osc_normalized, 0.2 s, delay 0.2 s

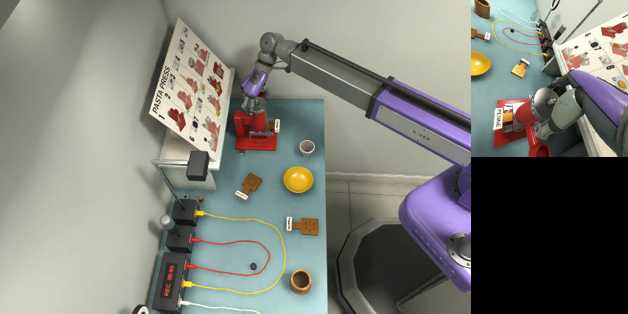R 712 338 992, 0 0 -100, -30 95 0, 77, tips 15 2 122, 24 94 122, 6 94 123, -8 31 78, -18 33 71. Base. Camera -31 706 1992, 50 -16 -85, -48 -87 -12

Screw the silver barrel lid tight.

[0.000, 0.000, 0.000, 0.000, 0.000, 0.000, -0.38, 0.001, 0.013, 0.000, 0.000, -0.016, -0.003, 0.000, -0.019, 0.000, 0.000, 0.000, 0.000, 0.000, 0.000, 0.000, 0.000, 0.000, 0.000]
